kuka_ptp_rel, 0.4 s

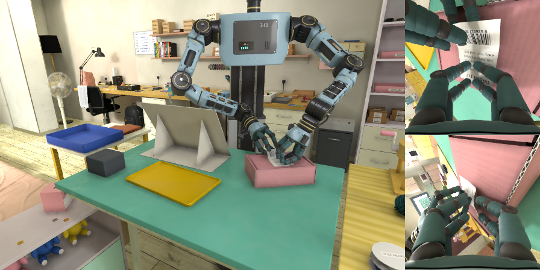R joints 33 28 -101 99 -35 -52 -71, 382 35 106, 72 45 -53, -58 -3 -81, 13, tips 18 -16 131, 19 13 130, -19 18 132, -19 -13 131. L joints 44 35 -77 81 80 -49 -48, 449 64 93, 2 -50 -86, -12 86 -50, 3, tips 18 9 131, 19 -10 131, -19 -10 131, -19 7 130. Torso joints 865. Base. Camera 1327 -213 493, -95 -3 -32, -2 100 -3

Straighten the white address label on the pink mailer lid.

R: PTP_REL {A1 -0.19, A2 1.89, A3 -0.40, A4 4.11, A5 2.05, A6 -1.86, A7 -1.70}
R: GRIP(17.7)
R: SET_thumb({thumb_x 0.0, thumb_y -1.0, thumb_z 0.4})
R: SET_index({index_x 0.0, index_y 1.9, index_z -0.2})
R: SET_middle({middle_x 0.0, middle_y 3.1, middle_z -0.7})
R: SET_ring({ring_x 0.0, ring_y -2.2, ring_z -0.4})
L: PTP_REL {A1 0.00, A2 0.08, A3 -0.04, A4 0.22, A5 -0.16, A6 0.02, A7 0.22}
L: GRIP(15.0)
L: SET_ring({ring_x 0.0, ring_y 1.4, ring_z 0.1})
